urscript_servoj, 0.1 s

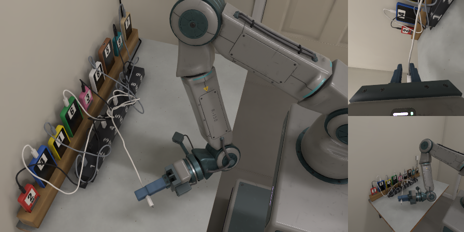R joints 7 63 20 141 143 91 -134, 467 224 91, 71 70 -9, 12 -26 -96, 21. Torso joints 524. Base. Camera 281 528 891, 18 -55 -81, -95 -31 -1
servoj([0.1194, 1.1055, 0.3473, 2.4626, 2.4887, 1.5893, -2.3317])
rq_move(207)
set_torso([0.524])
set_base([0.000, 0.000, 0.0000])

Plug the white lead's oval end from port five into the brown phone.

servoj([0.0979, 1.0845, 0.3234, 2.4665, 2.4998, 1.5788, -2.3804])
set_base([0.000, 0.000, 0.0001])
